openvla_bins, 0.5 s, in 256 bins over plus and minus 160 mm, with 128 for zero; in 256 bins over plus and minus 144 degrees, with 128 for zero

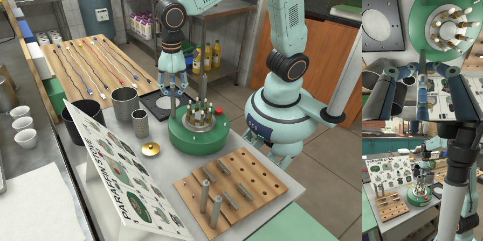R -29 -101 804, 0 77 64, 5 64 -77, 13, tips 0 -14 146, 13 7 146, -12 7 146. Base. Camera 627, 0 -77 -64

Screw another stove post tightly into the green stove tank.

128 128 128 128 172 165 0 128 129 127 127 127 128 129 127 127 128 128 128
